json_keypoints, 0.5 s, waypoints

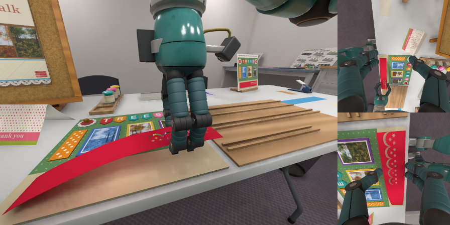R 334 -72 835, -1 0 -100, -100 -1 1, 49, tips 0 -34 146, 12 33 147, -12 33 147. L 399 294 1045, 1 0 -100, 100 0 1, 67, tips 0 43 146, 12 -41 146, -12 -41 146. Base. Head -14 24. Camera 184 -23 935, 89 -23 -41, -25 -97 0
{"right": {"points": [334.8, -71.3, 954.8, 368.2, -71.6, 834.4, 298.8, -72.0, 835.2], "thumb": [0.0, -33.8, 145.8], "index": [11.5, 32.7, 146.9], "middle": [-11.5, 32.6, 146.7]}, "left": {"points": [398.1, 294.3, 1164.7, 442.2, 294.4, 1044.9, 355.3, 294.5, 1044.4], "thumb": [0.0, 42.7, 145.7], "index": [11.5, -41.3, 146.3], "middle": [-11.5, -41.3, 146.4]}, "base": [0.0, 0.0, 0.000], "head": [-0.250, 0.419]}

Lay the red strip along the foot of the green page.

{"right": {"points": [334.8, -71.9, 907.0, 367.6, -72.0, 786.8, 300.0, -72.3, 787.3], "thumb": [0.0, -32.8, 145.6], "index": [11.5, 32.3, 146.8], "middle": [-11.5, 32.1, 146.6]}, "left": {"points": [398.1, 294.3, 1164.6, 442.5, 294.4, 1044.9, 355.0, 294.6, 1044.4], "thumb": [0.0, 43.1, 145.6], "index": [11.5, -41.7, 146.3], "middle": [-11.5, -41.6, 146.4]}, "base": [0.2, 0.0, 0.000]}
